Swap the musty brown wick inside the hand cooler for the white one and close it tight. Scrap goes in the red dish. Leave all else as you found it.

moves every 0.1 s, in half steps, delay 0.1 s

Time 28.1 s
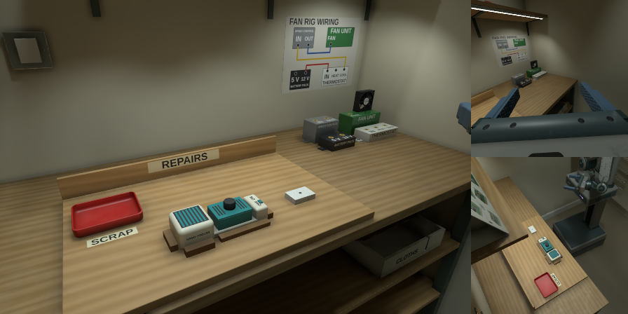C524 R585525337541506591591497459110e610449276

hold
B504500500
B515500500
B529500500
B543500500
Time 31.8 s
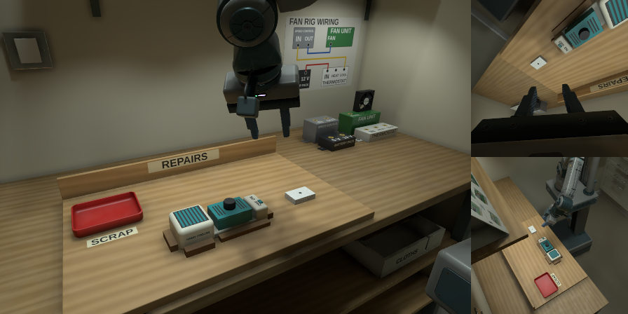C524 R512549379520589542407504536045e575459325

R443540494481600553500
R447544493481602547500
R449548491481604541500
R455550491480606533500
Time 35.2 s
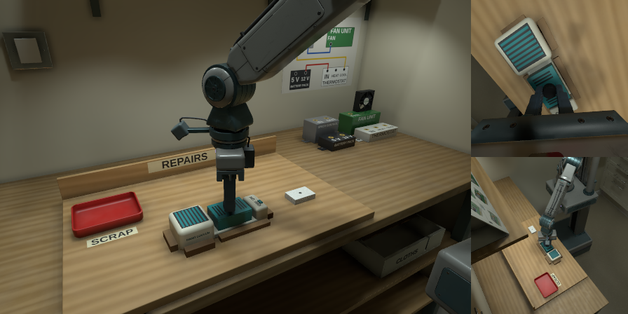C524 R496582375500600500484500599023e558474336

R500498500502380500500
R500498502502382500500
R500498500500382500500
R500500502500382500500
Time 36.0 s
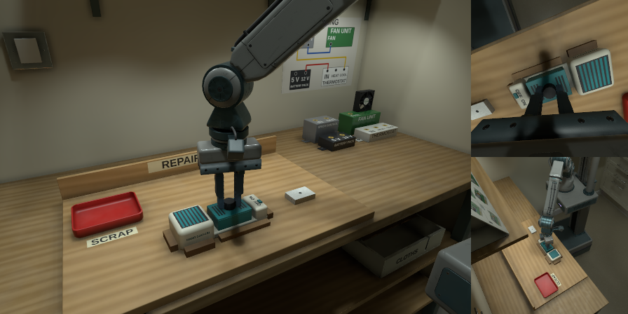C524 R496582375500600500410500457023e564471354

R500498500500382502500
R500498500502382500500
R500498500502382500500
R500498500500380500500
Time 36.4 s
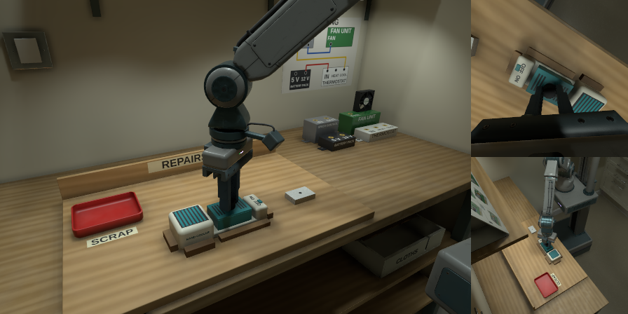C524 R496582375500600500474500403023e566472362

R500498502500380500500
R500500500500382502500
R500498500500382502500
R500498500500382500500
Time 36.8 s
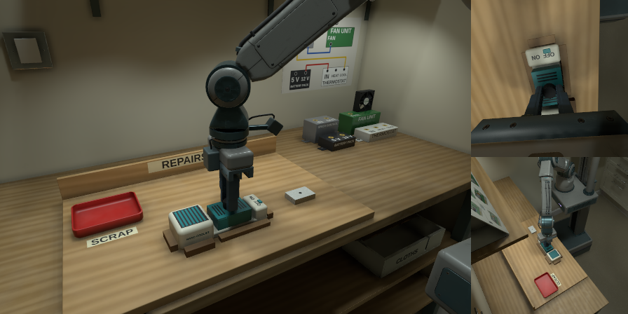C524 R496583375500600500548500412023e568473368

R500498502502382500500
R500498500502380502500
R500498500502380502500
R500498502500382500500
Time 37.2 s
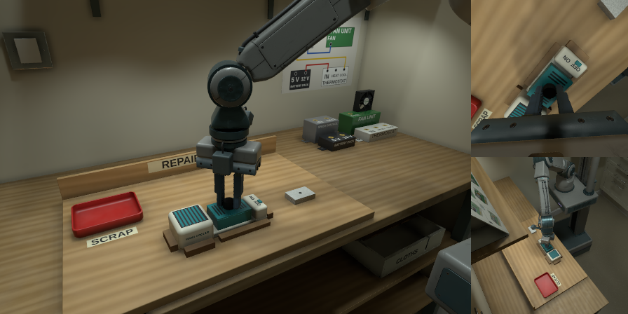C524 R496582375500600500600500492023e571477378

R500498502500382500500
R500500500500382502500
R500500500502382502500
R500498500502380502500
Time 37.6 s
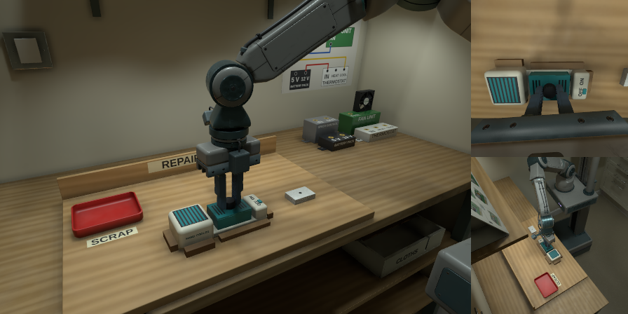C524 R496582375501600500571500571023e573482385

R500498500500380502500
R500498502500408502500
R500498500500454500500
hold
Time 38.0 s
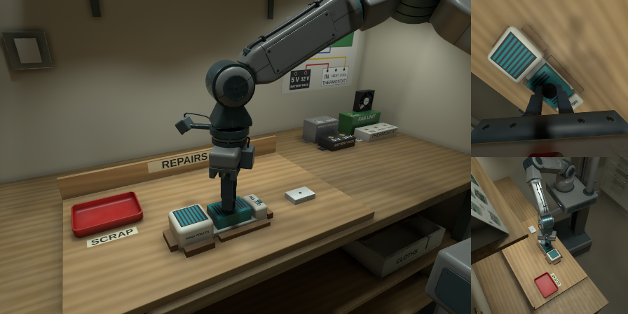C524 R496582375500600500514500599023e574486391

hold
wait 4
R502496500
hold
hold
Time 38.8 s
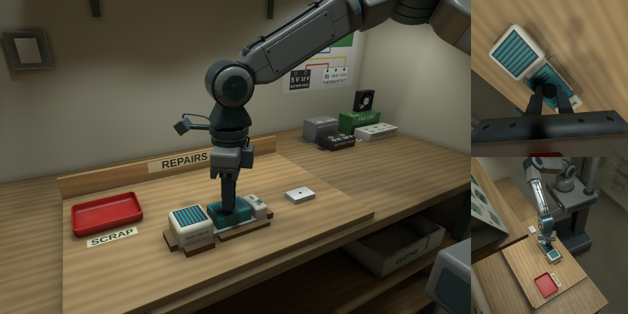C524 R496582375500600500514500599023e574486390

hold
R500498500500506502511
R500498500500520502500
R500498500498558500500
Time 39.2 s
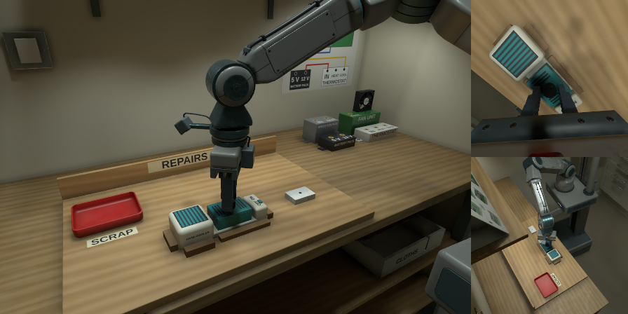C524 R496582375500600500521500598034e575485390

R500502498498596500500
R500502500498614500500
R502498500498618500500
R502498500498618500500
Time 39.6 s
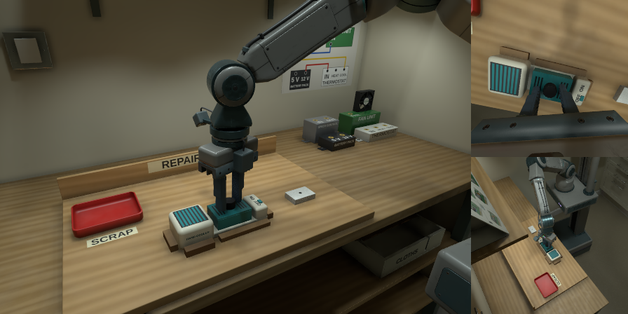C524 R496582375500600500576501565034e573481385

R500500500498618498500
R500500500498618498500
R500500500500620500500
R500498500500620500500
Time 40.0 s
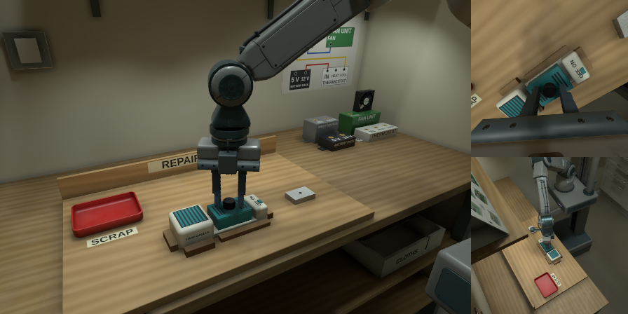C524 R496582375500600499599500484034e571477378

R500500498498618500500
R500500500498618500500
R502500500498618500500
R500498500498618500500
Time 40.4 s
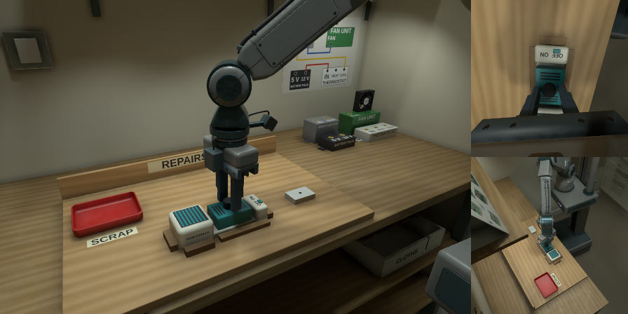C524 R496582375500600500551500414034e569474370

R500498500498618498500
R502500500498618498500
R502500498500620500500
R500500500500620500500
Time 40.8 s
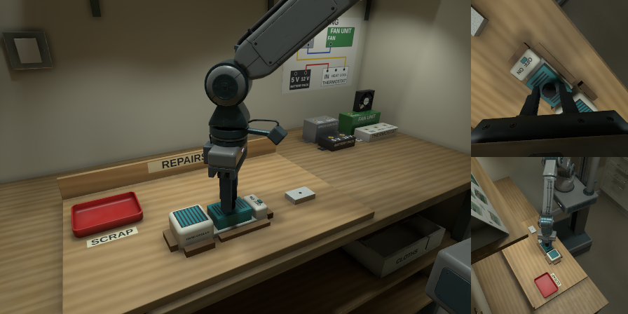C524 R496582375500600499467499406034e567472362

R500500500498618500500
R500500502498618500500
R500500500500618500500
R500500498500618500500
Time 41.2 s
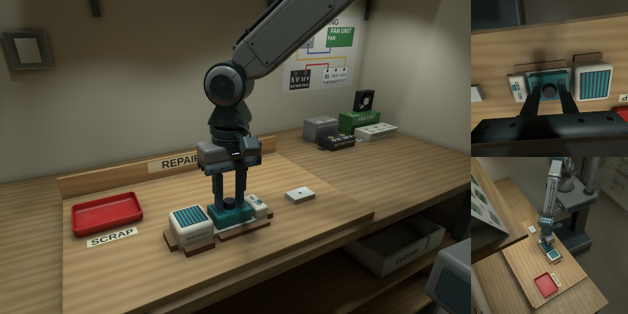C524 R496582375500600500403500475034e563471352

R502500500498618500500
R502500502498618500500
R502500500500620500500
R500500498500620500500
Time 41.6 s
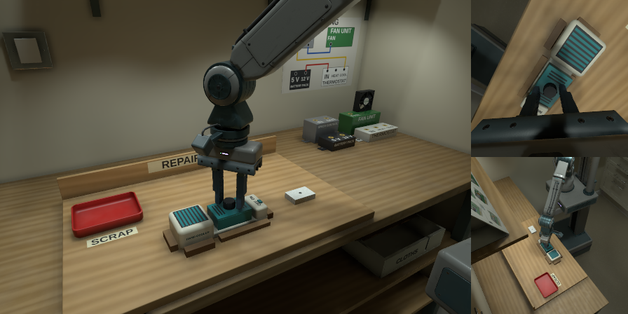C524 R496582375500600500413500549034e562472346

R500500500500618500500
R500502502498618500500
R500502500498618500500
R502500498500618500500
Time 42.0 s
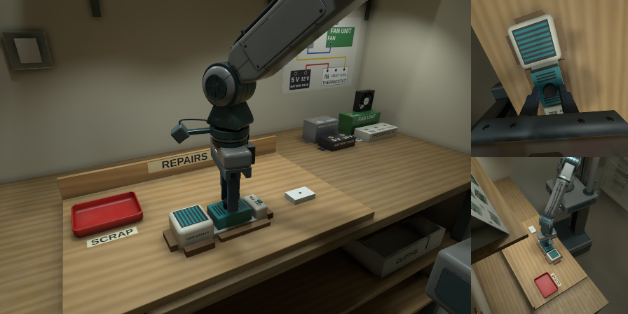C524 R496582375500600499482501598034e559474338

R502500500500610500500
R500500500500570500500
R500500502500526500500
R502500502500504500500
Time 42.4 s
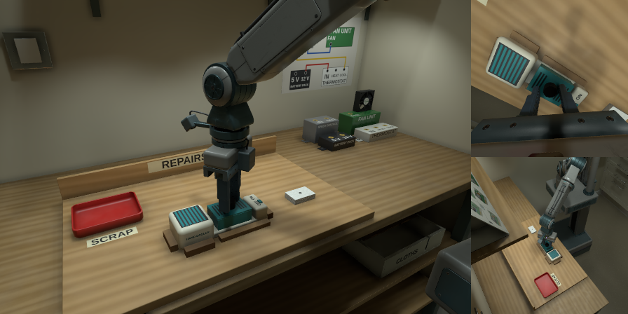C524 R496582375500600500544500590034e557476331

R502500500
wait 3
R500500500
hold
hold
R500500500500494500466
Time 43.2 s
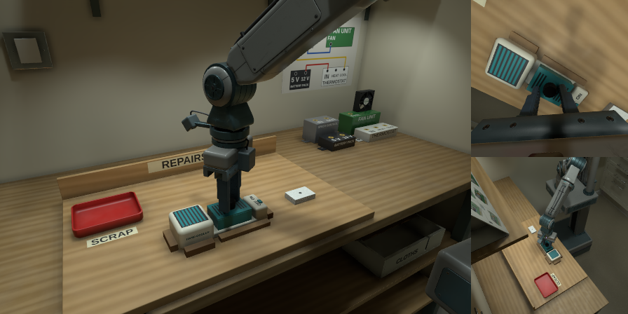C524 R496582375500600500544500590034e557476331

R500500500500480500500
R500500500500442500500
R500500500500404500500
R500500500500386500500
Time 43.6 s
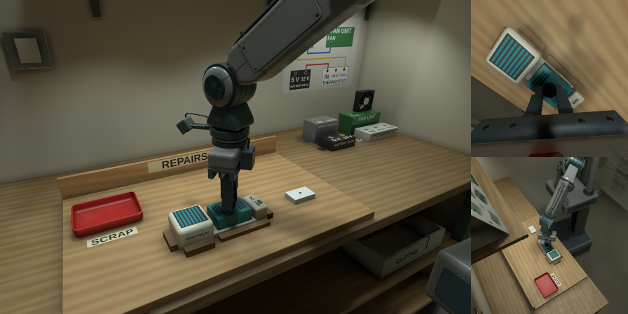C524 R496582375500600500506500600022e558475335

R500500500502382500500
R500500498502380500500
R500500498500380500500
R498500500500382500500
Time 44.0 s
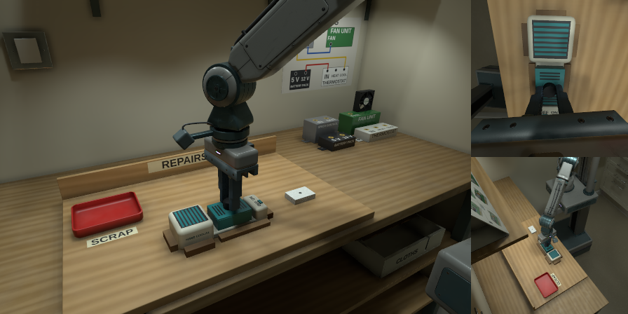C524 R496582375500600500427500569022e560472343

R498500500500382500500
R500500498500382500500
R500500498500380500500
R500500498500380500500
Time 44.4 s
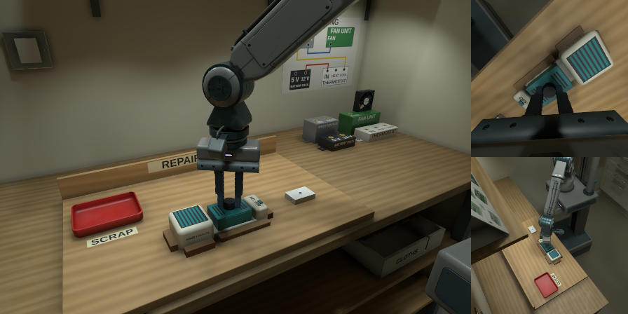C524 R496582375500600500401500488022e563471351

R500500500500382500500
R500500500500382500500
R500500500500382500500
R500500500500382500500
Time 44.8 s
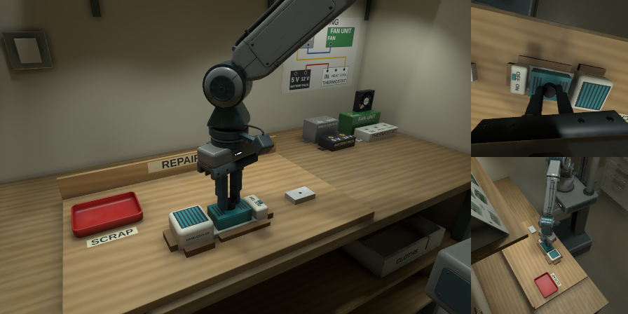C524 R496582375500600500445500417022e565472359

R502500500500382500500
R502500502500380500500
R502500502500380500500
R500498502502382502500
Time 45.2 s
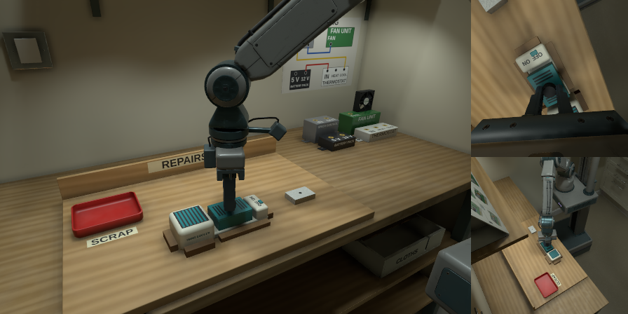C524 R496582375501600500529499404022e568473367

R500498500502382502500
R500498500502382502500
R500500500500382500500
R500500500500382500500
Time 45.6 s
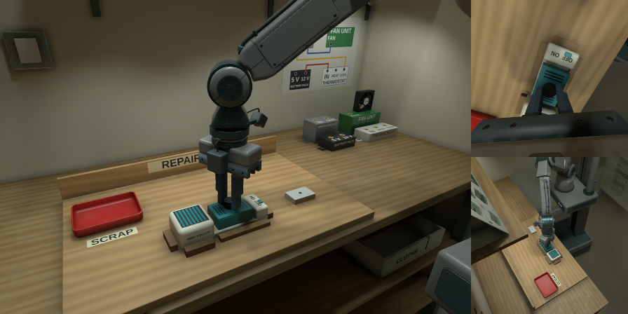C524 R496582374500600500592499460022e570476375

R498498502502380502500
R498498502502380502500
R498498502500382502500
R500500500500382502500
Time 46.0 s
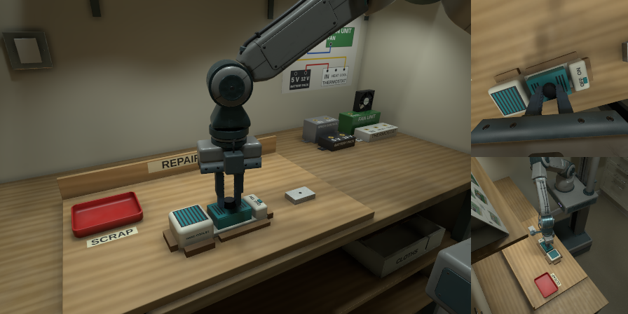C524 R496582375501600500594499535022e572479381

R500500500502382502500
R500500500502380502500
R500500500502388500500
R500500502500430500500
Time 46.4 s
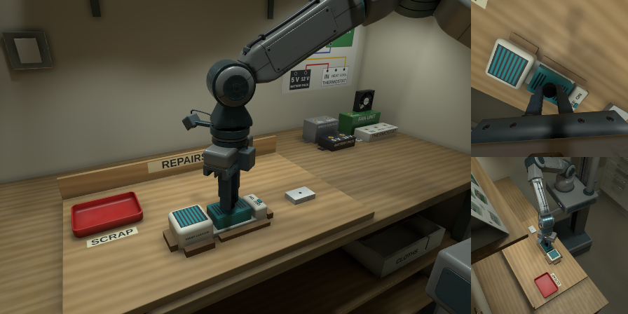C524 R496582375500600500525500597022e574484389

R500500500500474500500
hold
hold
R498500500500508500512
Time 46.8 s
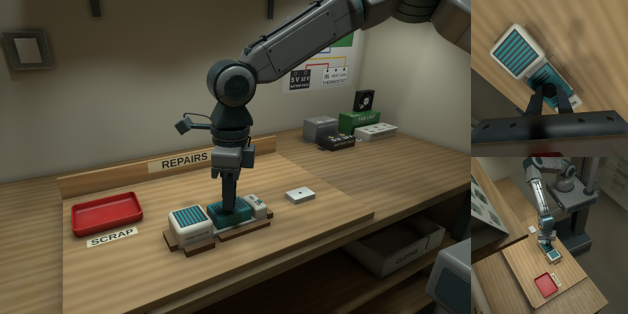C524 R496582375500600500514500599022e575485390

R498500500500520500500
R498500500500558500500
R502500500498596498500
R502498500498616498500
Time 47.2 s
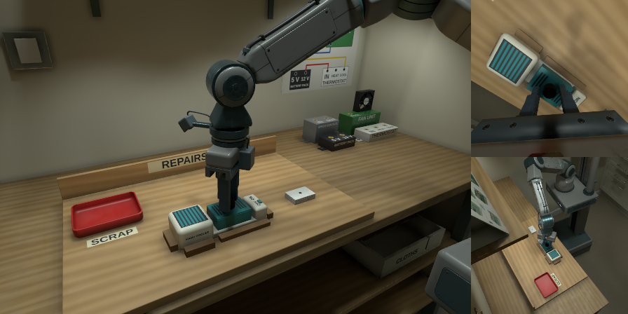C524 R496582375500600500551500586034e574483387

R500498500498618500500
R500500500500618500500
R502500500500618500500
R500500500498620500500
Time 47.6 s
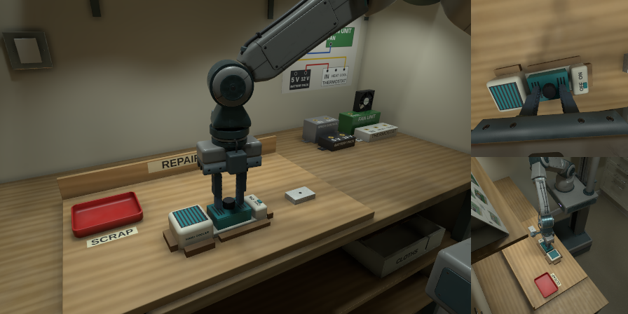C524 R496582375500600500599500516034e572478379

R500500500498620500500
R500498500498618500500
R502498498498618500500
R502500500498618500500
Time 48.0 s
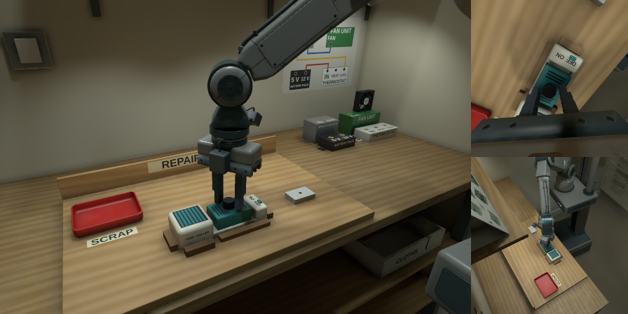C524 R496582375499600500582500443034e570475373

R500500500498618498500
R500500500500618498500
R500500500500620500500
R502500500498620500500
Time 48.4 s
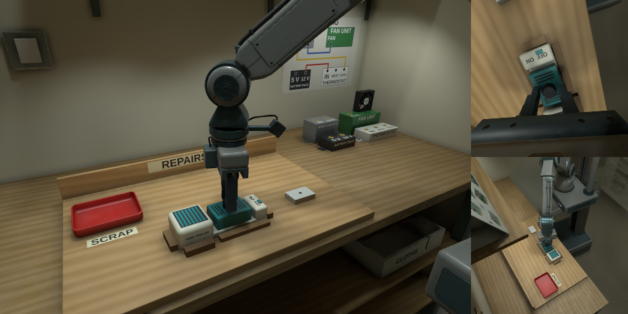C524 R496582375500600500510500400034e568472365

R502500500498618500500
R500500500500618500500
R500500498500618500500
R500498500498618500500
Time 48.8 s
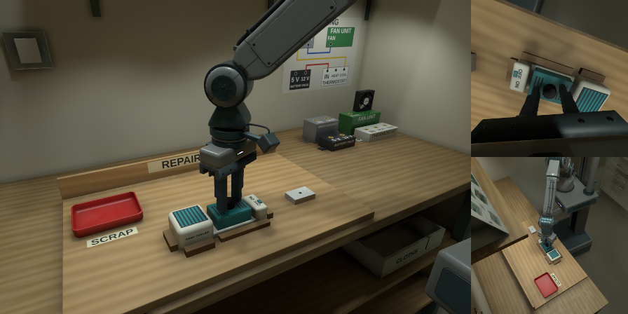C524 R496582374500600500423500437034e564471355

R500500502498618500500
R500500500498618500500
R500500498500618500500
R502500500500620500500
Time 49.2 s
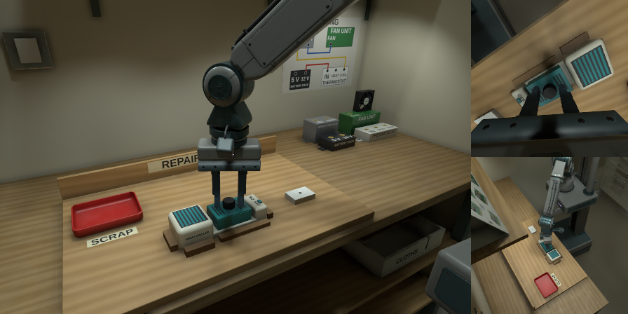C524 R496582375500600500402500518034e562472348

R502500500500620500500
R502500500498618500500
R500500500498618500500
R500502500500618500500
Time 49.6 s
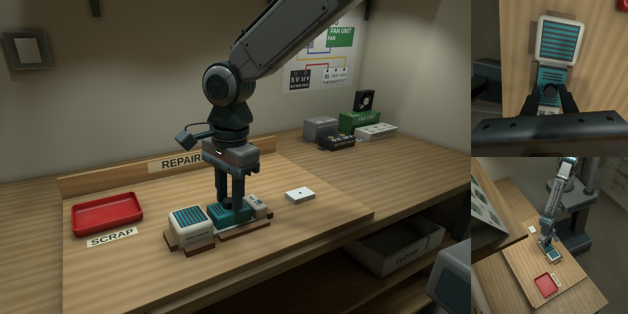C524 R496582375500600499442500581034e560472342

R500502500500618500500
R502500500500618500500
R502500500500612500500
R500500500500570500500
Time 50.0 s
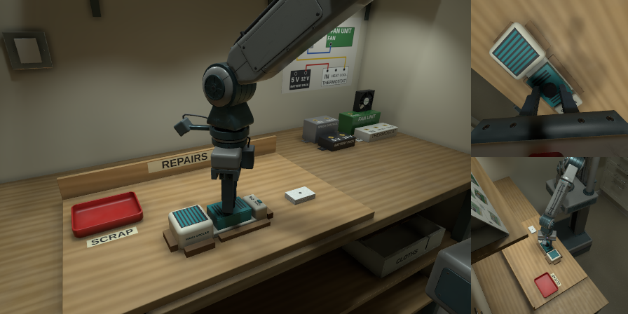C524 R496582375500600500534500594034e557476332

R500500500500526500500
hold
hold
R500500500500492500466
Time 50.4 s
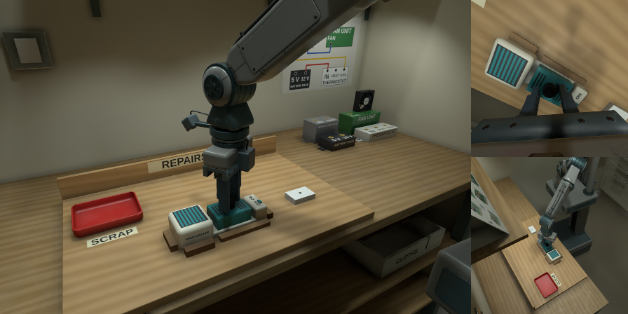C524 R496582375500600500544500590034e556476331

R500500500500480500500
R500500500500442500500
R500500498500404500500
R500498500500384500500
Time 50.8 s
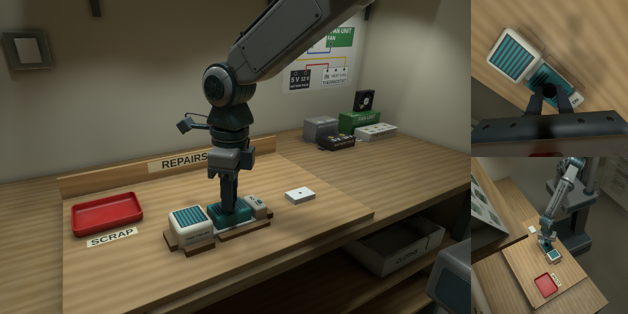C524 R496582375500600500516500599023e557476333

R500498500500382500500
R500498500502382500500
R500498498500380500500
R500498500500380500500
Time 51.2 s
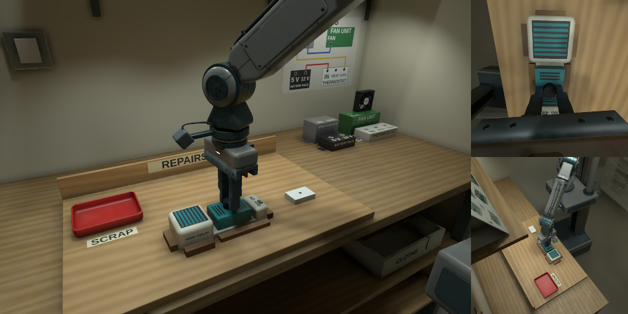C524 R496582375500600500427500569023e560472342

R498498500500382500500
R500498500500382500500
R500498498500382500500
R500498500500380500500
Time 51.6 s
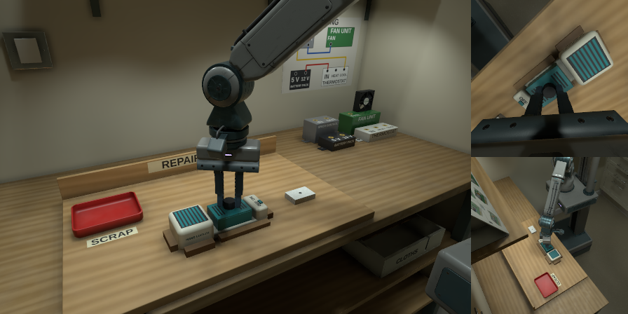C524 R496582375500600500401500489023e563471350

R500498500500380500500
R500498500500382500500
R500498500500382502500
R500498500500382502500
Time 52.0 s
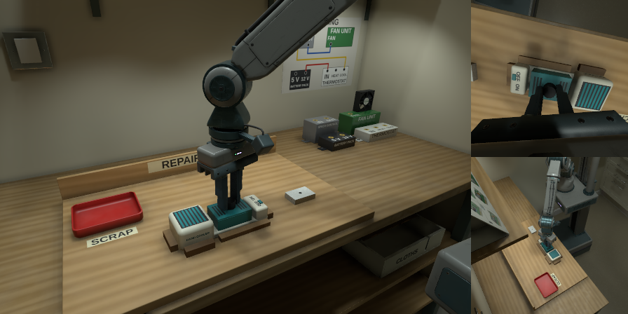C524 R496582375500600500445500417023e565471358

R500498500500382500500
R500498500500382500500
R500498500500380500500
R502498500500380500500
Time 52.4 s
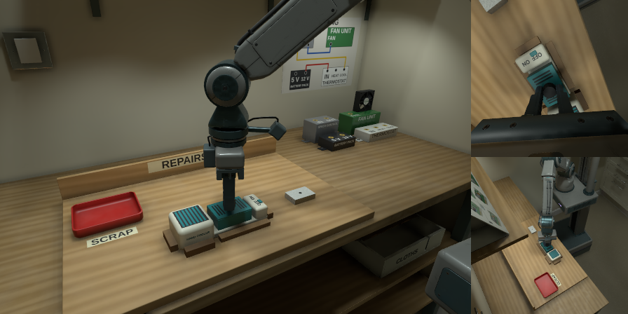C524 R496582375500600500528500404023e568473366

R502498500502382502500
R500498500502382502500
R500498500500382500500
R500500502500382500500
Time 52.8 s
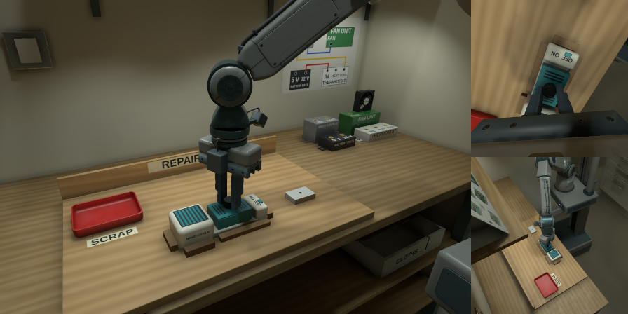C524 R496582374500600500592500460023e570475374

R500498502500380502500
R500498502502380502500
R500498502502382502500
R500500500502382502500
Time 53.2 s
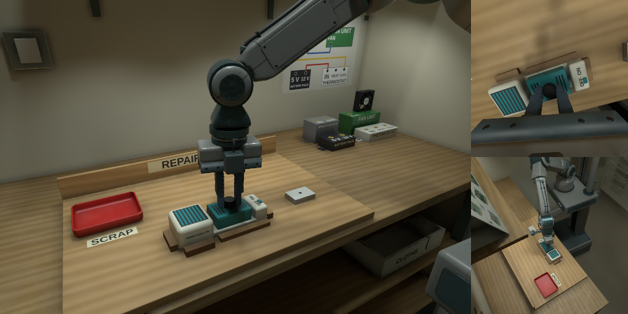C524 R496582375500600500590500544023e572479382

R500498500502382502500
R500498500502380500500
R498498500500388500500
R498500502500430502500
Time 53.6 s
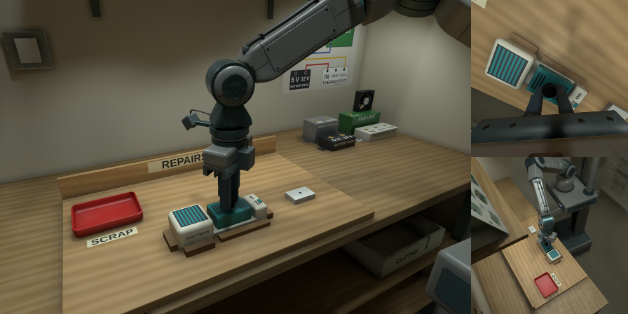C524 R496582375501600500534499594023e574483387

R500500500500474502500
R500500500
hold
R500498500500502500511
R500498500500508500500
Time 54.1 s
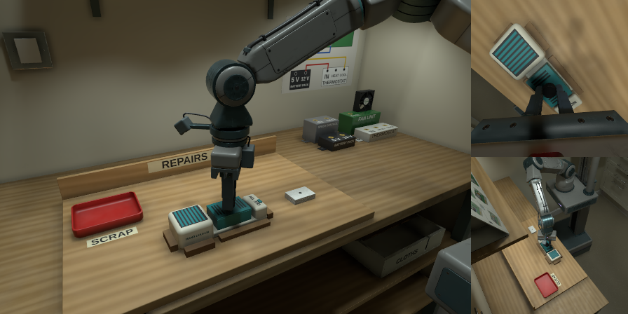C524 R496582375500600500514500599023e574485390

R500498500500520500500
R500498500498558500500
R500498500498596500500
R500498500500614500500
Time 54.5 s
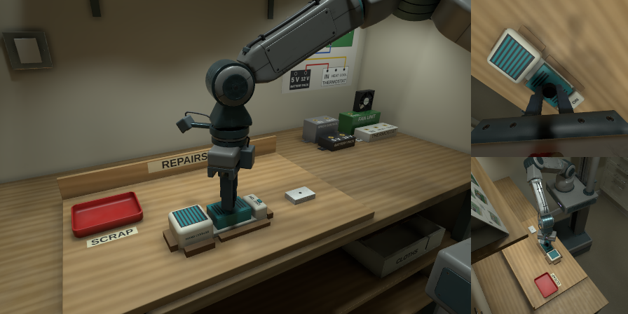C524 R496582375500600500533500594028e574484388

R500500498500618500500
R500500498498620500500
R502500500498620500500
R502500502498618500500
